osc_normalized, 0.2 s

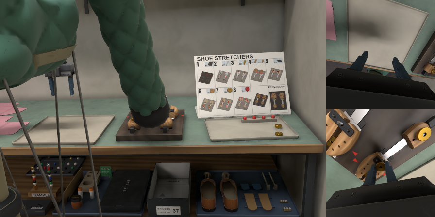R 771 47 87, 0 0 -100, -99 17 0, 25. L 626 326 173, 0 0 -100, 30 -95 0, 70. Base. Camera -509 -623 507, 88 38 -29, 38 -92 -5

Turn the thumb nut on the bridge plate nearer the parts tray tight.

[0.000, 0.000, 0.000, -0.008, 0.000, -0.359, 1.00, 0.000, 0.000, 0.000, 0.000, 0.000, 0.000, -0.27, 0.000, 0.000, 0.000]
